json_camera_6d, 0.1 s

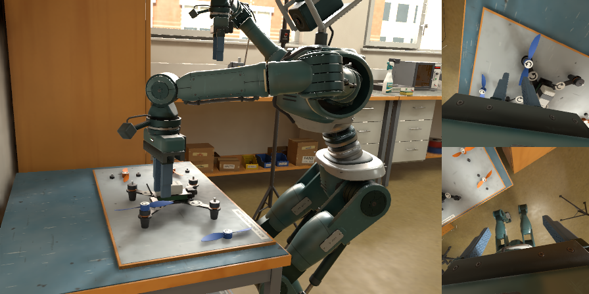R -10 -298 1308, -4 97 25, -12 -25 96, 110. L -123 87 833, -6 97 24, -50 -24 83, 28. Base. Camera 1138, 5 -97 -25
{"right": {"position": [-0.010, -0.298, 1.308], "rotation": [-0.992, -0.014, -0.125, -0.118, -0.249, 0.961], "gripper": 0.110}, "left": {"position": [-0.123, 0.087, 0.833], "rotation": [-0.865, 0.075, -0.496, -0.499, -0.239, 0.833], "gripper": 0.028}, "base": [0.000, 0.000, 0.000]}

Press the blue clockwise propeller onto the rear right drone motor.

{"right": {"position": [-0.010, -0.298, 1.307], "rotation": [-0.992, -0.015, -0.125, -0.118, -0.250, 0.961], "gripper": 0.110}, "left": {"position": [-0.074, 0.100, 0.828], "rotation": [-0.869, 0.074, -0.490, -0.492, -0.239, 0.837], "gripper": 0.028}, "base": [0.000, 0.000, 0.000]}
